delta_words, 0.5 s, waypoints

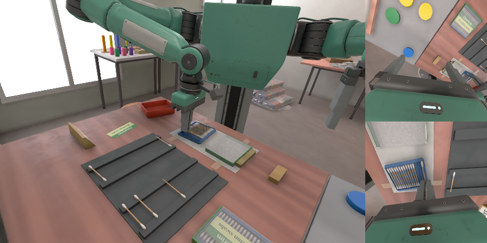R 28 310 525, -4 100 2, -60 -1 -80, 4. L 310 139 257, 0 100 0, -94 0 35, 110. Camera 351, 3 49 87, 100 -6 0

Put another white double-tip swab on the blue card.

R right 6 down 19 away 19 tipaway 1 open 2 L right 0 tipaway 0
